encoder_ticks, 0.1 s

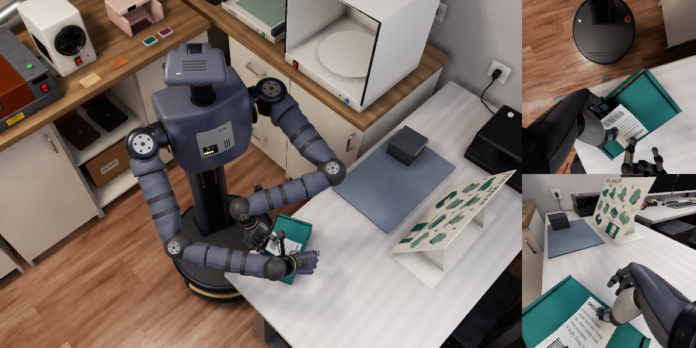R joints 55 6 -65 65 92 -61 -9, 489 140 886, -52 27 -81, 47 88 -1, 28, tips 15 17 124, 15 76 125, 6 43 74, -10 40 66, -21 39 60. L joints 77 13 -101 111 65 -97 -42, 408 59 900, 62 53 -58, 49 31 81, 20, tips 15 -29 124, 21 -64 126, 4 -62 123, -12 -66 121, -28 -67 109. Torso joints 720. Base. Camera 1079 -300 2418, -51 24 -82, 45 89 -1
2678,2117,1304,2791,3090,1352,1950,28,15,17,124,15,76,125,6,43,74,-10,40,66,-21,39,60,2930,2199,900,3314,2787,939,1567,20,15,-29,124,21,-64,126,4,-62,123,-12,-66,121,-28,-67,109,720,0,0,2048

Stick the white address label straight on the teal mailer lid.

2673,2116,1305,2784,3090,1356,1939,26,9,19,124,15,76,125,6,43,75,-10,40,66,-21,39,60,2929,2197,891,3307,2789,937,1559,31,15,-29,124,21,-64,126,4,-85,128,-13,-75,123,-28,-66,110,718,0,0,2048
